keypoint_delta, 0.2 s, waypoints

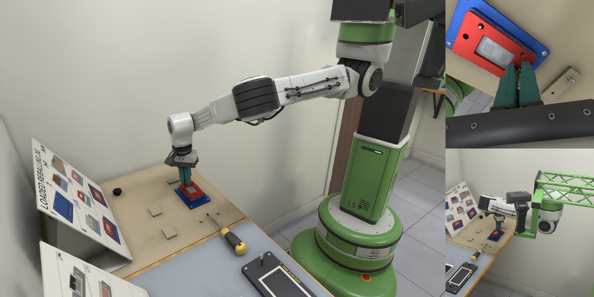R -153 584 851, 0 100 0, -98 0 19, 8. Base. Camera 630, -1 47 88, 100 3 0

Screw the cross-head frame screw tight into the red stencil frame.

R499500500490501494511501506 B500500500
